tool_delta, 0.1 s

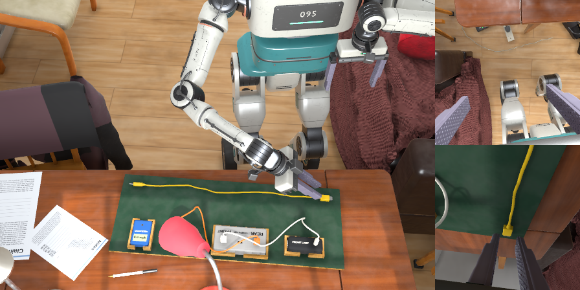R 292 1306 725, 70 71 -7, 9 0 100, 27. L 395 1127 992, 0 100 0, -100 0 -9, 128. Base. Camera 2113, 0 83 56, 100 0 0

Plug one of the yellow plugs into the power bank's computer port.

R503500506500500500500 B500500500
